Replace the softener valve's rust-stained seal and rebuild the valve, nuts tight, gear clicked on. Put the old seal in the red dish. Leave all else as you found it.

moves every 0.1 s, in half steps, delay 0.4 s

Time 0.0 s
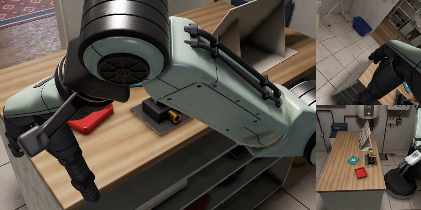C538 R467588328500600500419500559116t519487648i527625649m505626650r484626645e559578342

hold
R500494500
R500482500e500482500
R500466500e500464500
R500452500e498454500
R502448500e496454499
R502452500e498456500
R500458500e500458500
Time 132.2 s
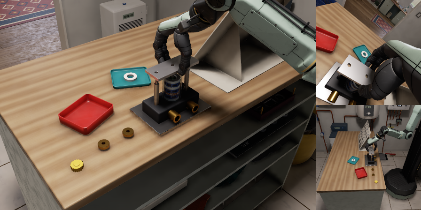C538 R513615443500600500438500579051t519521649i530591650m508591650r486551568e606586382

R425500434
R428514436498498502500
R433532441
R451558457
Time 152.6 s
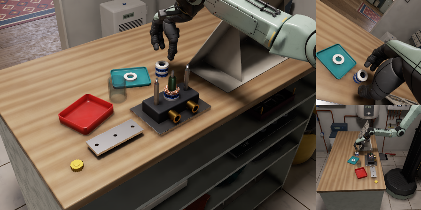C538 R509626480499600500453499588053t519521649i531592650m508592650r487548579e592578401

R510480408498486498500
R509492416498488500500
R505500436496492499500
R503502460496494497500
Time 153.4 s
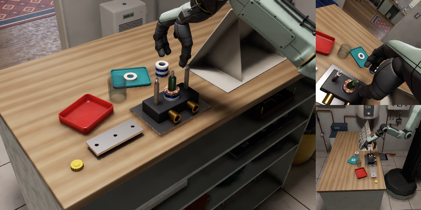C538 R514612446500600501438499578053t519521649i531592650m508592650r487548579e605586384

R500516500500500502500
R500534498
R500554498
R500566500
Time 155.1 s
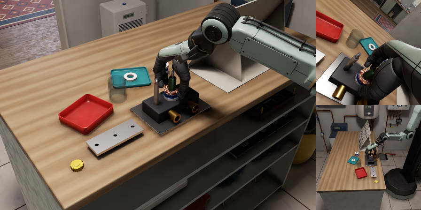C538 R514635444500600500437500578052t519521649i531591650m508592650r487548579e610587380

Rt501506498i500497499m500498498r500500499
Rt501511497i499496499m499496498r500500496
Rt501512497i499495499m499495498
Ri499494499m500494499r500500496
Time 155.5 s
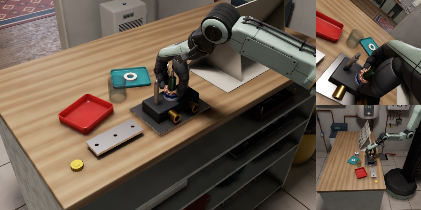C538 R514635444500600500437500578038t519527649i531585650m508584650r487548579e610587380

Rr500500497
Rr500500497
Rr500501497
R500496500
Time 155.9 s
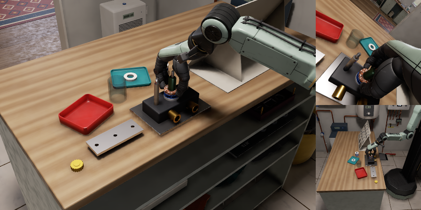C538 R514635444500600500437500578037t520528648i531584650m508584650r487548576e610587380

R500482500r500501497
R500466500
R500450500t500511498r500501497
R500438500
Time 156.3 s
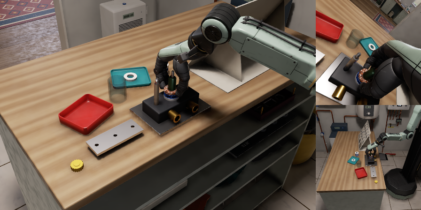C538 R514635444500600500437500578037t520528648i531584650m508584650r487548573e610587380

R500434500
R496436499500498500500r500502499
R478448498500488500500
R458466494500478500500
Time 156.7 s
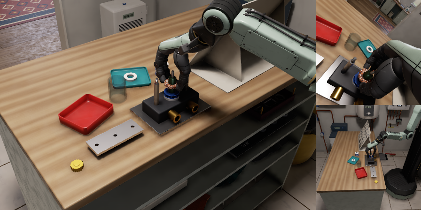C538 R514629444500600500437500578037t520528648i531584650m508584650r487550569e610587381

R443486492500470498500
R435502490498464500500
R433506490498462500500
R433506490500462502500
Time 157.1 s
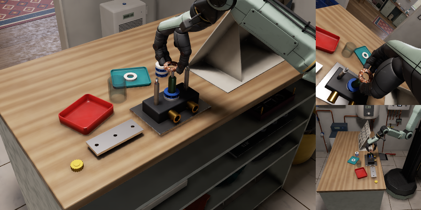C538 R512615444499600500434499575037t519528648i531584650m508584650r487552567e606586383

R431506489500462502500
R433508490500462502500
R431508489500462502500
R431508489500462502500
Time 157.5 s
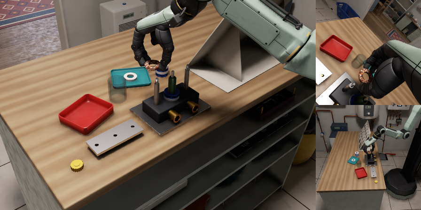C538 R498614442501600500417501556037t519528648i531584650m508584650r487552567e597583388

R433506490500462502500
R433506490500462502500
R431506489500462502500
R433508490500464502500
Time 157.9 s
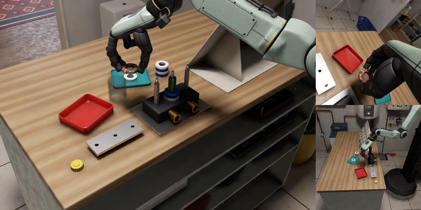C538 R483616439501600500405501530037t519528648i531584650m508584650r487552567e586578394

R441508491500468502500
R447506490500470502500
R457504492500476502500
R468502496500482502500
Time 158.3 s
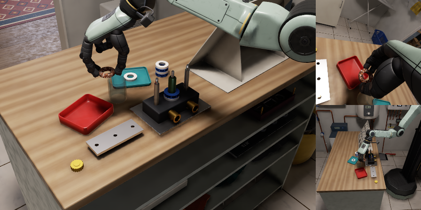C538 R468617437501600500400501501037t519528648i531584650m508584650r487552567e573568400

R482502499500490502500
R494500499
hold
hold
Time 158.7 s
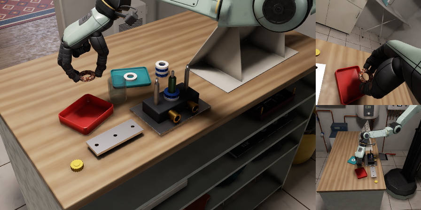C538 R456619435501600500402501478037t519528648i531584650m508584650r487552567e560556406

hold
R500506500
R500520500e500516502
R500534500e500532502
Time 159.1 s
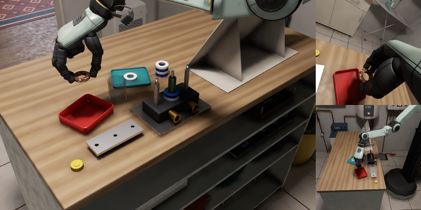C538 R454619434500600500403500474037t519528648i531584650m508584650r487552567e558553407

R500546500e500540502
R500546502e498538502
R500542502e500538502
R500538500e500540500
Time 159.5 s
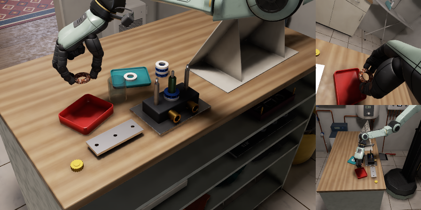C538 R454621434500600500403500474037t519528648i531584650m508584650r487552567e558554407

R500536500e500540500
R500526500e502542500
Re502528500
hold
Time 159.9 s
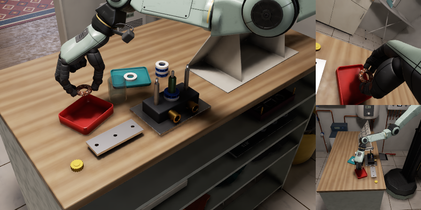C538 R454630434500600500403500474037t519528648i531584650m508584650r487552567e557562408

hold
hold
hold
R502516498
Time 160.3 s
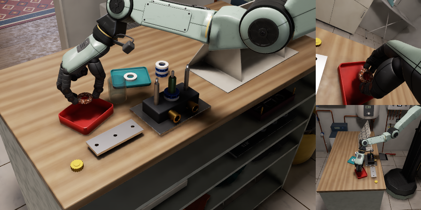C538 R454637435500600500403500474037t519528648i531584650m508584650r487552567e558570407

R505534497
R505552497
R502560500
R502552500
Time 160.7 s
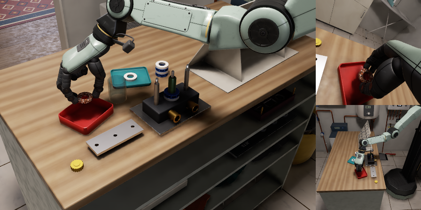C538 R454636434500600500403500474037t519528648i531584650m508584650r487552567e558570408

R502534500
R500516500
Rt501508499i500496499m500495498
Rt500503500i500499500m500499500
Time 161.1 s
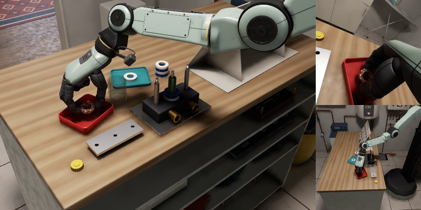C538 R455647434500600500403500474037t519528648i531584650m508584650r487552567e556568408

Rt500499500i500501500m500501500
hold
Rt500499500i500501500m500501500
Rt500499500i500501500m500501500
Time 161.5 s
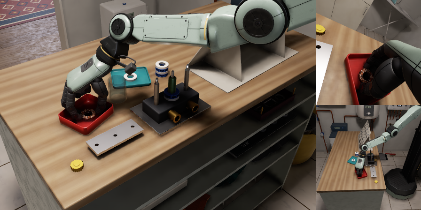C538 R455651434500600500403500474037t519528648i531584650m508584650r487552567e555566409

Rt500497500i500504500m500504500
hold
Rt500496500i500504500m500503500
Rm500502500
Ri499502500
Ri499501500
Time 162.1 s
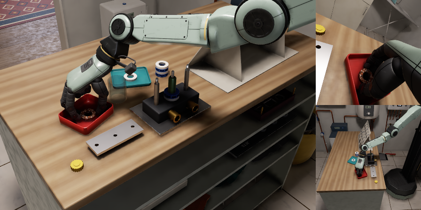C538 R455651434500600500403500474041t519526648i531586650m508586650r487552567e555566409

hold
Rt501500500r500496512
Rt501505500i500498500m500498500
R500500500t501507499i500497499m500497499r500499507
R500488500t501505500i500498500r500500501
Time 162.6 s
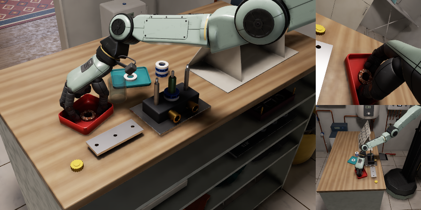C538 R455651434500600500403500474048t519523648i530590650m508589650r487552567e555566409

R500470500t500499500i501500500m500501500r500500501
R500448500t499494501i501502501m500503501r500500502
R502434500r500500502
R502442500
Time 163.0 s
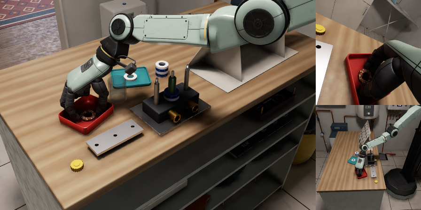C538 R455651434500600500403500474041t520528648i530588649m508587649r487549577e555566409

R500460502
R498482500
R498494500
hold
